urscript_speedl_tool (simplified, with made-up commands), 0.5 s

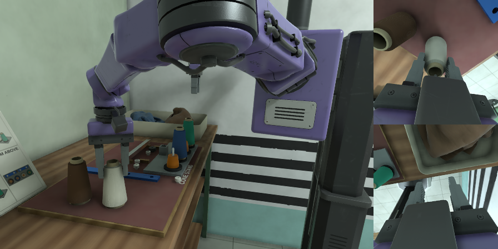R 44 105 1141, 0 100 0, 21 0 98, 50. L -167 240 516, 0 100 0, 95 0 30, 43. Base. Camera 341, 1 23 97, 100 -3 0

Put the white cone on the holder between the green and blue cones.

right: speedl(in_tool([0.000, 0.000, 0.000, 0.00, 0.00, 0.00]), a=5)
right: rq_move(119)
left: speedl(in_tool([0.067, 0.043, -0.073, 0.00, 0.00, 0.00]), a=5)
left: rq_move(155)
set_base([0.000, 0.000, 0.000])
